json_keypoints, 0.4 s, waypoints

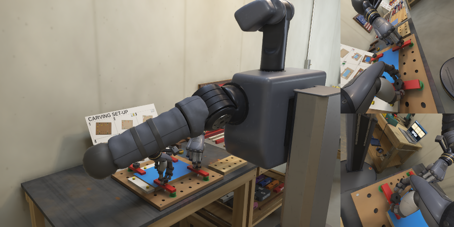R 414 -27 56, 1 1 -100, -61 79 0, 36, tips 15 22 124, 24 72 126, 6 72 125, -10 41 64, -22 40 57. L 389 171 56, -1 0 -100, -49 87 1, 35, tips 15 -21 124, 24 -72 125, 7 -72 125, -10 -40 64, -21 -39 59. Base. Camera -507 762 628, 79 -55 -26, -57 -82 0
{"right": {"points": [412.8, -27.8, 176.5, 430.6, -49.1, 56.5, 396.6, -5.0, 56.5], "thumb": [15.0, 21.7, 124.2], "index": [23.6, 72.1, 125.5], "middle": [6.1, 72.4, 125.3], "ring": [-9.7, 40.5, 63.9], "little": [-22.1, 40.0, 57.1]}, "left": {"points": [390.5, 170.9, 176.0, 375.4, 195.6, 56.2, 402.7, 147.3, 55.7], "thumb": [14.8, -21.3, 124.4], "index": [24.2, -71.8, 125.2], "middle": [6.5, -71.8, 125.2], "ring": [-10.0, -40.2, 64.1], "little": [-21.3, -38.9, 58.7]}, "base": [0.0, 0.0, 0.000]}

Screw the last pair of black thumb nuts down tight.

{"right": {"points": [412.8, -27.2, 176.0, 436.2, -30.1, 56.0, 389.6, -24.1, 55.9], "thumb": [15.1, 23.7, 124.2], "index": [23.6, 66.2, 125.5], "middle": [6.1, 67.1, 125.3], "ring": [-9.7, 40.5, 66.2], "little": [-21.4, 39.3, 58.9]}, "left": {"points": [390.1, 171.1, 176.2, 367.5, 177.4, 56.3, 411.4, 165.4, 56.1], "thumb": [14.8, -26.7, 124.4], "index": [23.2, -66.8, 125.2], "middle": [6.5, -66.4, 125.3], "ring": [-10.0, -40.2, 65.3], "little": [-21.2, -38.8, 59.9]}}
